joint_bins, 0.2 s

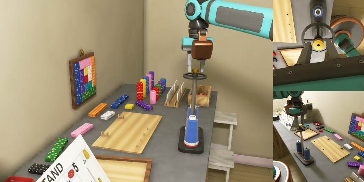R joints 21 -15 98 0 97 -145, 460 -155 310, 0 0 -100, -83 -56 0, 37. Base. Camera 30 867 572, 54 -78 -31, -82 -57 0

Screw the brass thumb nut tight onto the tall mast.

128 128 128 128 128 128 78 128 128 128
